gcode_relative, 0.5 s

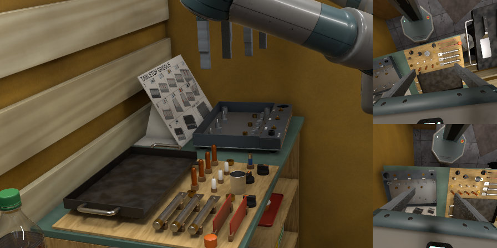R 499 -163 1225, 0 1 -100, 0 100 1, 128. L 467 233 1270, 0 0 -100, 0 100 0, 128. Base. Camera -63 1441 1528, 44 -84 -31, -89 -44 -6

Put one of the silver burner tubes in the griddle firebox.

T1 G91 G1 X-0.2 Y2.7 Z0.5
T2 G91 G1 X-0.3 Y2.7 Z-0.4 A-0.1 B0.0 C0.0 S128.0
M100 (base) -17.5 32.2 14.6
